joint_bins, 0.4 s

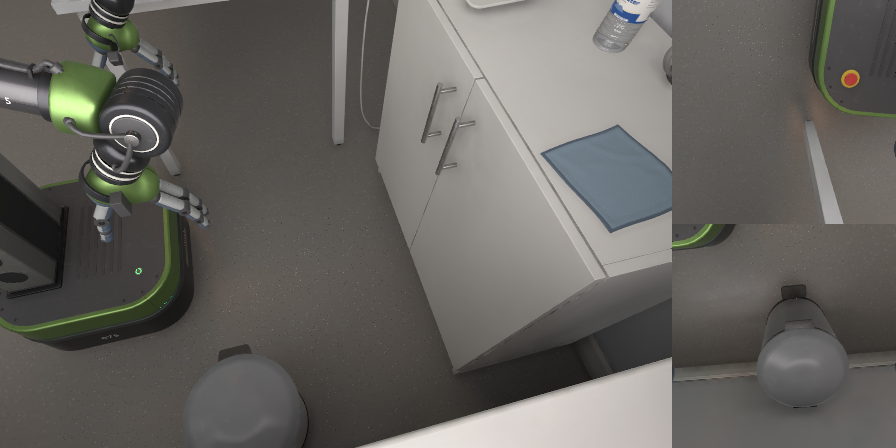R joints 15 3 70 -10 -112 -16, 374 -319 748, 0 0 -100, 100 0 0, 126, tips 0 -75 146, 12 74 147, -12 74 147. L joints -25 4 61 16 -102 23, 333 71 705, 0 0 -100, -100 0 0, 126, tips 0 75 145, 12 -74 147, -12 -74 147. Torso joints 737. Camera 571 -688 1304, 12 47 -87, 97 -24 1

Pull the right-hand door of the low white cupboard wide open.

128 128 129 128 127 128 255 128 128 128 128 128 128 128 128 128 128 128 129 128 128 128 255 128 128 128 128 128 128 128 128 128 100
